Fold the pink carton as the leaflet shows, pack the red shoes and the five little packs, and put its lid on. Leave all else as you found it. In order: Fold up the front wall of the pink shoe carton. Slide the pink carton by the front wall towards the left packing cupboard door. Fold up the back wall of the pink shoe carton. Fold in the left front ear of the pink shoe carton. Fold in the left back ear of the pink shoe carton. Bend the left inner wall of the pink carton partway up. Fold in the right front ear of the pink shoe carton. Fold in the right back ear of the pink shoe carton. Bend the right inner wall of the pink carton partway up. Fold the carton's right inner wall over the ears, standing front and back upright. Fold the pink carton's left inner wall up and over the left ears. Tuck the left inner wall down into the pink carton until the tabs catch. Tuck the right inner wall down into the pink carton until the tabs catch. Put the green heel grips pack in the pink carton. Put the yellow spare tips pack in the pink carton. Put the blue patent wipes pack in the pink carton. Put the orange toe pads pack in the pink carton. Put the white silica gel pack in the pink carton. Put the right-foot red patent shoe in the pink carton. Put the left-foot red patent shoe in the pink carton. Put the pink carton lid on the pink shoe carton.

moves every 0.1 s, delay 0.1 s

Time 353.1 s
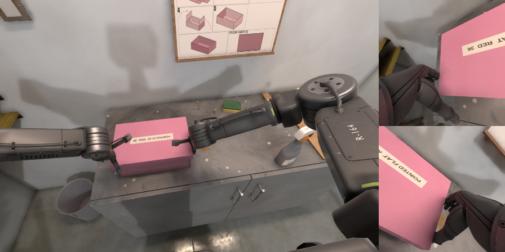C549 R504641350496600497494502600065t508501604i516581605m503576605r489577602l476579590e573558318 L434638327514597482567477429081t512511603i518418606m504410605r489410602l476412586e391549279 E491549

hold
Li503504500
hold
Li503504501
hold
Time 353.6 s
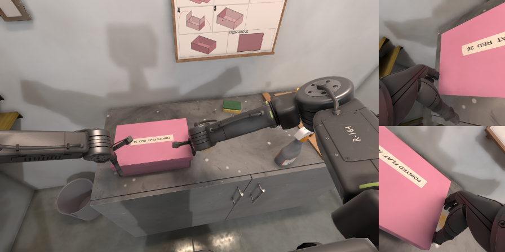C549 R504643350496600498495502600065t508501604i516581605m503576605r489577602l476579590e572560318 L434640327514597482567477429081t512511603i518417605m504410605r489410602l476412586e392551280 E491549

Li503506502
Li503507501
Li502507501
Li502507501
hold
R500499499t504504501 L500499498i503507502
R503499499t504498501i501500501m500505500r500505500l500504498 L495499498i503508502
R506497500t504492500i501506500m500511500r500509500l500508496 L491494497i503507502
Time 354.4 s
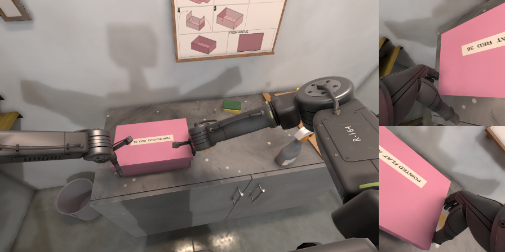C549 R504643350495600498494502600065t508500604i516580605m503577605r489577603l476579590e572560318 L434640327514597482567477429081t512511603i517418606m504410605r489410602l476412586e392551280 E491549

R509492500t504490499i501508500m500512500r500509500l500509496e503499499 L491485498e494489493
R509484501t504491498i501507499r500508499e511490498 L494479502501503500500
R506476501t502494498e509485499 L498480508503508501500i499496499
R500474503500499500500t501498500e502483501 L501486515505513502500i498489497
R492478507500497499500m500501500 L502493522506519503500i498488497e499506500
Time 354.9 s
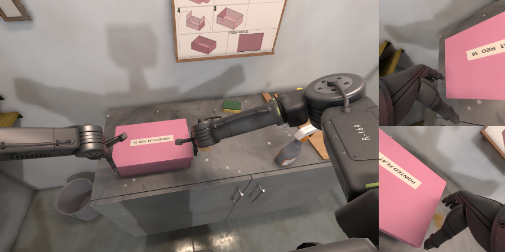C549 R507638350495600498494502600081t513489603i518589604m503589605r489589602l477587586e575557317 L431635328514598483563478426081t512511603i520422607m504410605r489410602l476412586e389547277 E491549

R484486511500496498500 L503497527507522503500
R476493516501494497500t500501500 L503500529508524503500i499496499
R473498518501494497500 L503500530508524503500
R475502517501494497500 L504500531509525503500
R481506513 L504501529508525503500
